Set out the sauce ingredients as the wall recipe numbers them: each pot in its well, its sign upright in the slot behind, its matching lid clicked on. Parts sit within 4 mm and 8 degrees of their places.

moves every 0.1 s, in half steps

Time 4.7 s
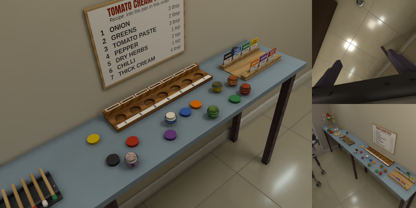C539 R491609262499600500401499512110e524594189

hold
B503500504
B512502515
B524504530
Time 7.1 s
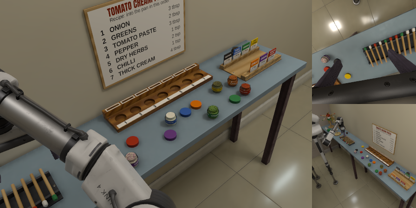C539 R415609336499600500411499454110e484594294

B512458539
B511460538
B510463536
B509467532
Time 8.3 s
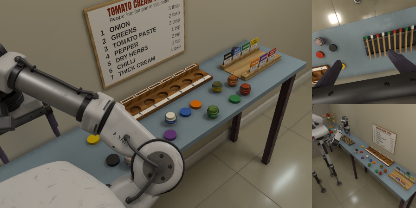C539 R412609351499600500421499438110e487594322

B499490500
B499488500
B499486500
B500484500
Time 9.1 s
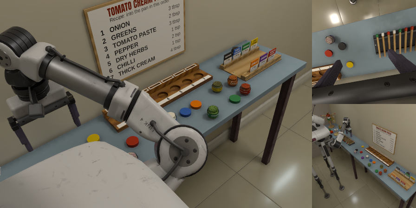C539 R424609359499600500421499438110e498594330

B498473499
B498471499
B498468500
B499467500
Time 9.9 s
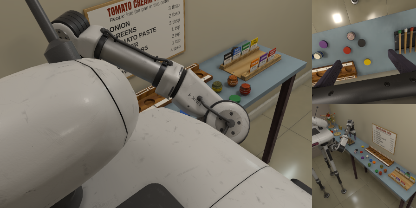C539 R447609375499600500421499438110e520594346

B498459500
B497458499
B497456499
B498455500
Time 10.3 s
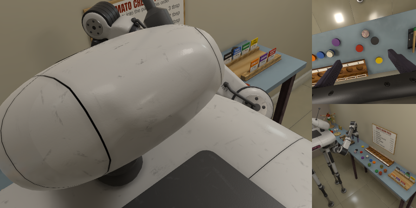C539 R462609386499600500421499439110e535594356

B498454500
B498454500
B497453499
B497453499
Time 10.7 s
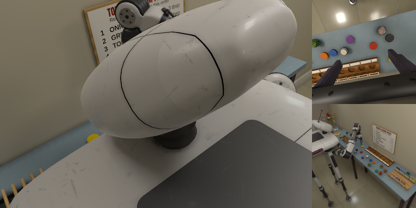C539 R478609397499600500421499439110e550594367

B498452499
B498452500
B498452500
B497452500
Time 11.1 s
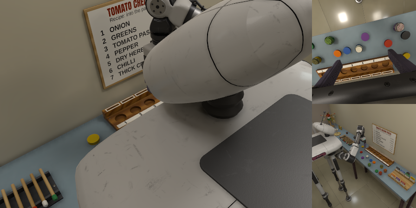C539 R494609409499600500421499439110e567594379

B497452499
B497452499
B498452499
B498453500
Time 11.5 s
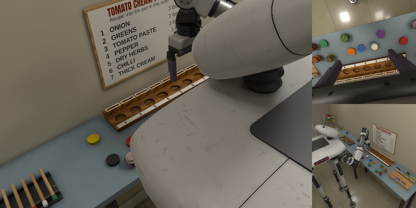C539 R511609421499600500421499439110e584594390

B498453500
B497454500
B497455500
B498456499
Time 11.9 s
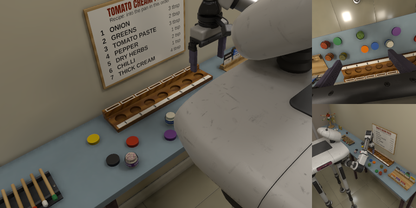C539 R527609431499600500421499439110e599594401

B498457499
B498458499
B498459500
B498461500
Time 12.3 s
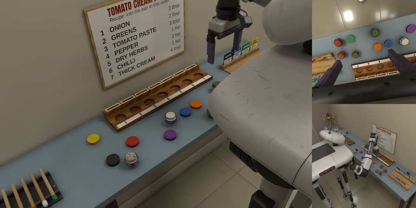C539 R541609442499600500421499439110e614594411

B498462500
B498464500
B498466500
B498467500
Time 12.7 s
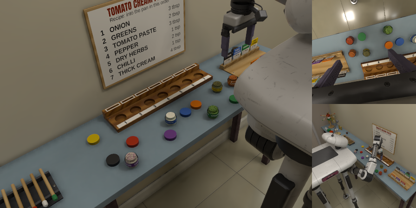C539 R553609450499600500421499439110e627594420

B499469499
B499471499
B499473500
B498475500
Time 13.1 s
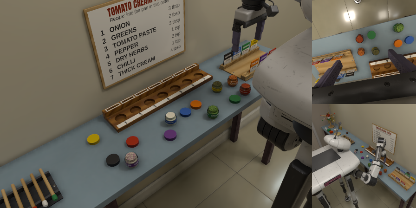C539 R563609457499600500421499439110e637594427

B499478500
B499480500
B499482500
B499484500
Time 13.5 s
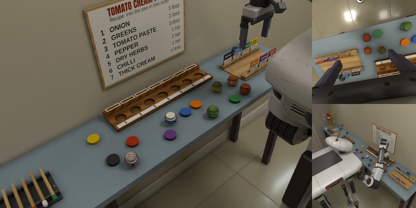C539 R570609462499600500421499439110e644594432

B499487500
B499489500
B500492499
B500494500
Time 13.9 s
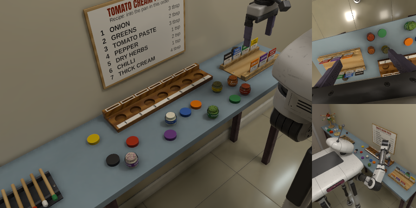C539 R574609464499600500421499439110e648594435

B500496500
hold
hold
hold
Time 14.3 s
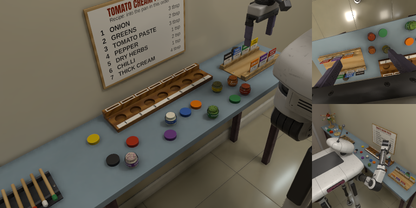C539 R574609465499600500421499439110e649594435

R498508499500506500460
R495520496500514500460
R494534492500524500460
R492544491500532500500
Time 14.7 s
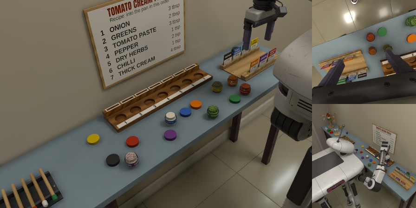C539 R573614464500600500414499450091e650594434

R492548491500536500460
R491546492500538500473e511504488
R491544492500540500500e509504489
R491544492500540500500e508500488
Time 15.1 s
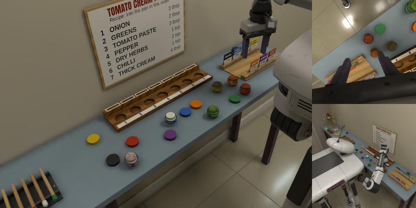C539 R571623462500600500403500476058e652594431

R492544491500540500500e508502491
R494542492500540500500e508506494
R492544493499538502500
R491544492499538502500
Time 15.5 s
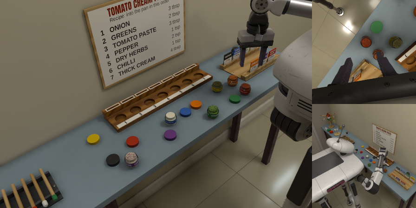C539 R570633460500600499400500504057e653595430

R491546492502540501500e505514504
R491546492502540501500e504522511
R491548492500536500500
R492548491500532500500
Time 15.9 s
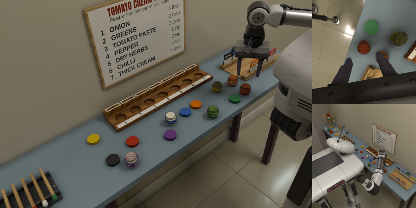C539 R568641459500600500404500529057e654597430

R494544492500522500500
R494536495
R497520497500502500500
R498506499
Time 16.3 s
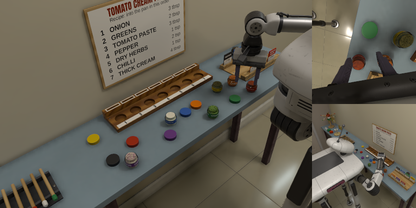C539 R567649458500600500408500538057e654598431

hold
hold
R513496506
R528494514
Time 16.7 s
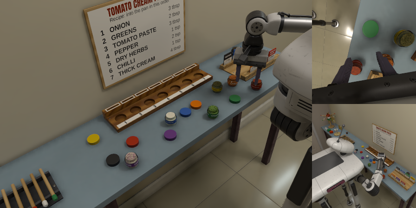C539 R569648458500600500408500538057e654598430

R547498525
R560502532e529524464
R554506526e526522467
R535508518500500500500e516516479
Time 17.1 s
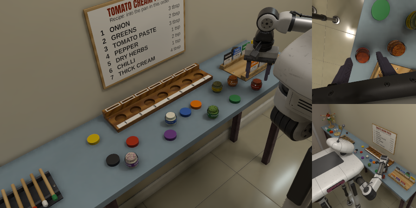C539 R580649464499600500408499538057e660603424

R515506508
hold
hold
hold
R499518502
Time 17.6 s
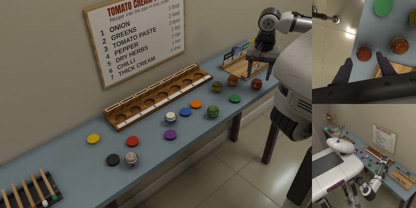C539 R581650464499600500407500538057e661604423

R500534503
R502540501
R500532500502500501460
R498522499502500501460
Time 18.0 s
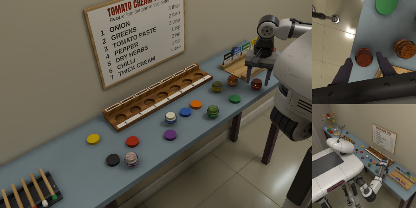C539 R581657465499600500407499538057e662608423

R500512500500500500460
hold
R500500500500500500460
R500500500500500500460
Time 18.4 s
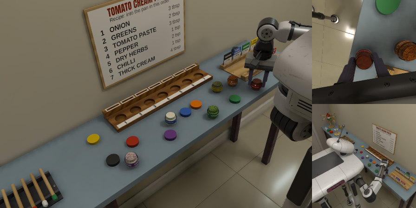C539 R581658465499600500408499538040e662608423

R500500500500500500490
R500500500500500500490
R500500500500500500490
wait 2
R500494500
R500486500
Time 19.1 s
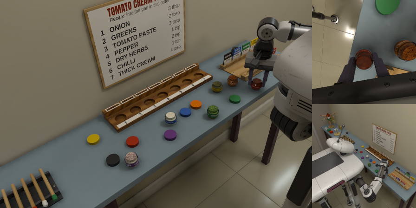C539 R581657465499600500408499538040e662608423

R497468500500502500500
R491452498500504500500e489468501
R476442497500508500500e481456510
R457442494500510500500e469450523
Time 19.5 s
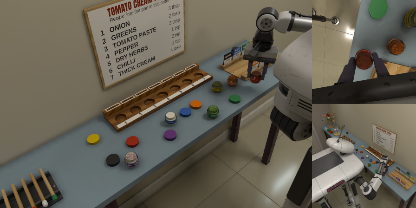C539 R577647464499600500409499542040e660603424

R437456490500510500500e458452538
R421474487500512500500e450470560
R406490486500514500500e440490583
R396500485499514502500e427506598
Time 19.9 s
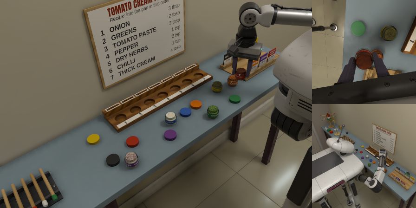C539 R560643461500600500413500550040e649596436

R391504484499516502500e416500592
R390506483500516500500e411504589
R390506483500518500500e401498578
R390506483502518501500e397508574
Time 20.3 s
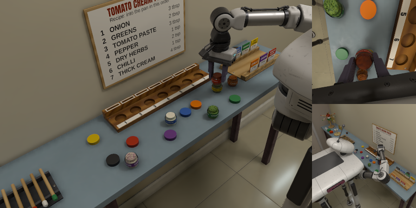C539 R537644458500600499420500560040e630596455

R391506481502518501500e393500561
R390506483499516502500e389504554
R391504484499516502500e385508545
R390506483500516500500e387502534
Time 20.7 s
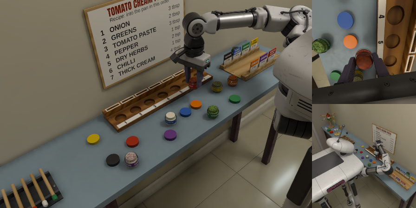C539 R517645454500600499427501568040e607597467

R390506483502516501500
R390506483502516501500
R391506484500514500500
R391506484500512500500
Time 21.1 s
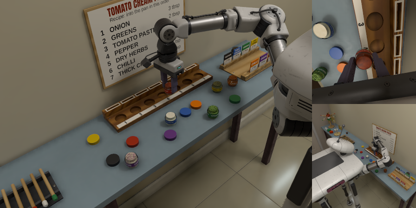C539 R491646450501600499436501577040e582595469

R397510487500510503500e400498492
R408514486500506503500e413502490
R436516491e439506491
R463518497500500500500
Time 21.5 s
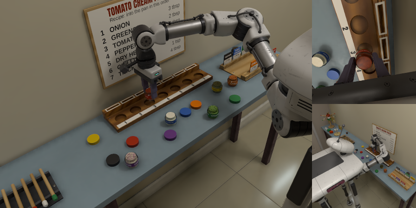C539 R474649447500600499439500579040e564596467

R486512501
hold
hold
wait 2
R500510500
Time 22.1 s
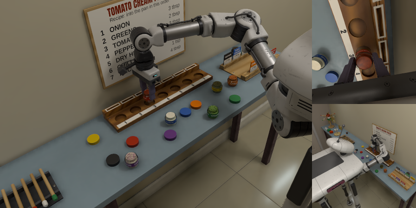C539 R473650447500600499439500579040e562597467

R500520500
R501522498500502500500
R501518498
R500514500
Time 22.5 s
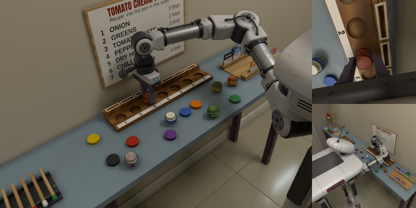C539 R473655447500600499439500580040e562598468

R500512500500500500510
R500506500500500500508
hold
hold
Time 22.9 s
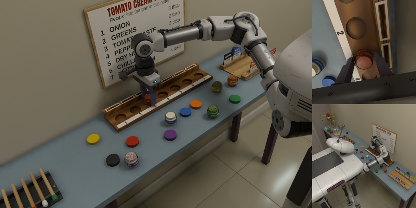C539 R473656447500600499439500580048e562599468

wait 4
R500488500
R500478500
R500468500
R503464500500498500510
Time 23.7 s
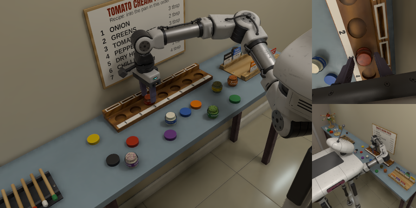C539 R473652447500600499439500580048e562598468

R518458495500496500500e517474493
R539458486500492500500e534478498
R568468477500488500500e555506514
R589482469500484500500e571520520
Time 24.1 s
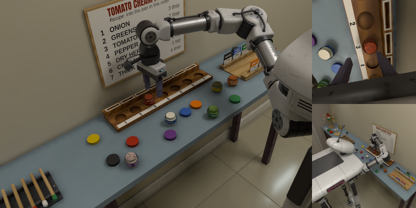C539 R481644444499600499435500576058e569595468

R603492465500482500500
R605498462500480500500
R605500462500480500500
R605502462500480497500e588506497
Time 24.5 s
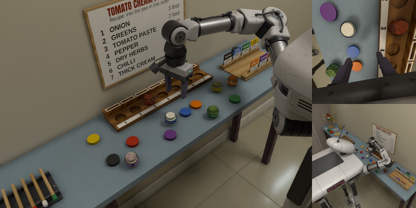C539 R502643437499600500425499566058e587598470

R605502462500480497500e590498489
R604506464498482499500e591508487
R597514466498484499500e584520489
R583524469498488499500
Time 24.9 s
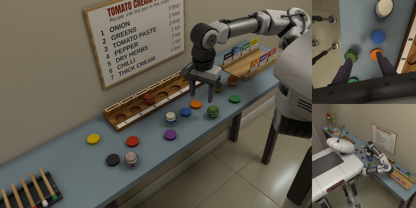C539 R524645429499600500417500556058e605600468

R555528480
R529526488
R510516495
hold
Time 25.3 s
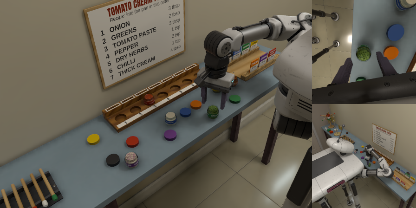C539 R531649427500600499416500554058e612604467

hold
R500518500
R500534500
R500540500
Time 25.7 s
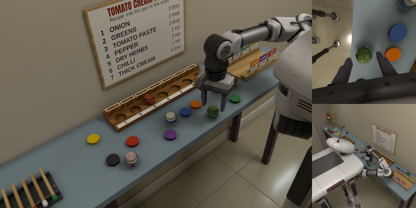C539 R531653427500600499416500554058e612605468

R500534497500498500460
R500522500500498500460
R500512500500500500460
hold
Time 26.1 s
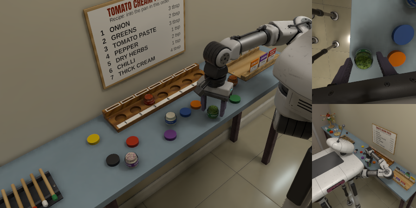C539 R531658427500600499416501554058e612607469

hold
R500500500500500500460
R500500500500500500490
R500500500500500500490
R500500500500500500490
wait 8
R500494500
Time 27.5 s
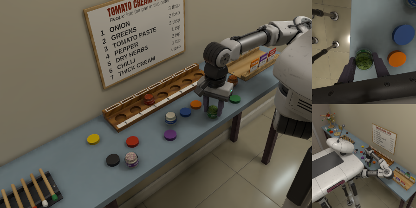C539 R531658426500600499416500554040e612607469

R500486500
R493470502500502500500
R483456504500504500500
R459450507500508500500
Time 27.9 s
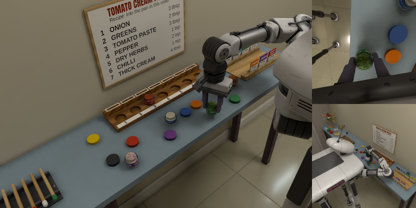C539 R530653427500600499416500555040e610604468

R433452510500512500500
R412464513500514500500
R399478515500514500500
R395488517501514501500
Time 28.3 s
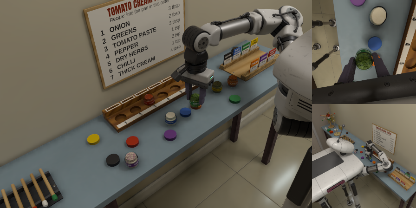C539 R513645429501600499422501562040e594596469

R393490515502516501500
R393490515500516500500
R392490517500516500500
R393492518502516501500
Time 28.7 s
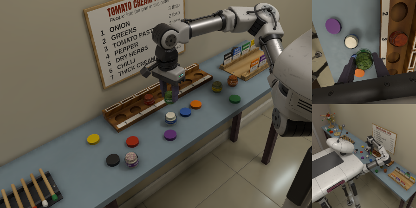C539 R491643432501600499429501571040e574593468

R395492517502514501500e412492481
R396498515502514501500e414496477
R402506515502512501500e416506477
R417524512502510501500e431518484
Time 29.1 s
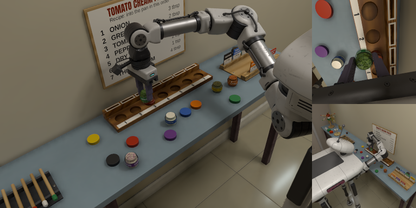C539 R469642435500600500437501578040e555592463

R437536511e447522491
R464540508499502502500e470520498
R485534502e489518504
R497520500
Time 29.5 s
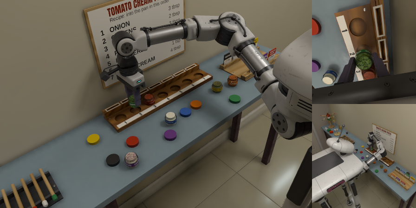C539 R460649437500600499439500579040e548596462

hold
hold
hold
R500512500
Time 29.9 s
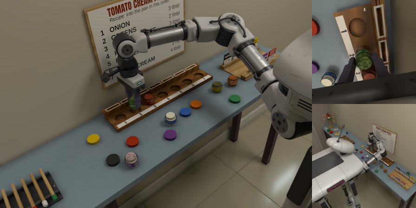C539 R460650437500600499439500579040e548597463

R500524500
R500526500
R500518500
R500512500
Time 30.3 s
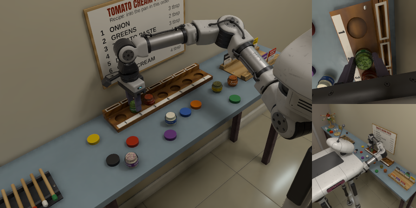C539 R460654437500600499439500579040e548599463

R500510500500502500510
R500506500500502500508
hold
hold
